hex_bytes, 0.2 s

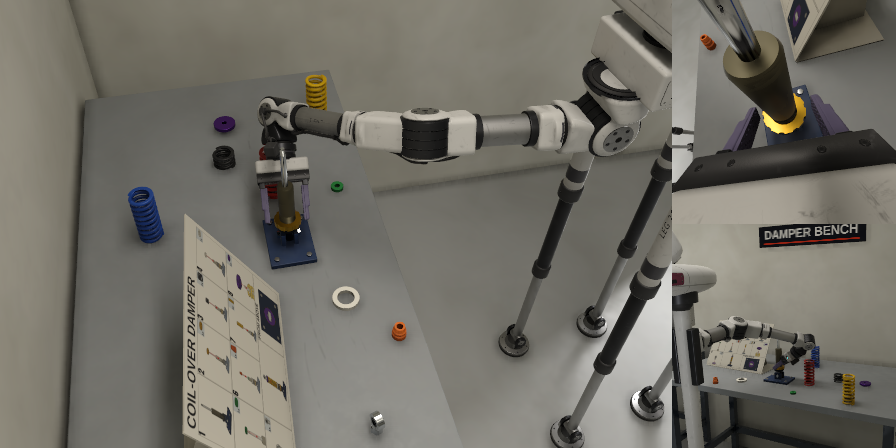R -106 1075 1024, 10 64 -76, -99 0 -13, 72. Base. Camera 1937, 0 73 68, 100 0 0

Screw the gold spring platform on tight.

8018098069FB7FA66C590800800800
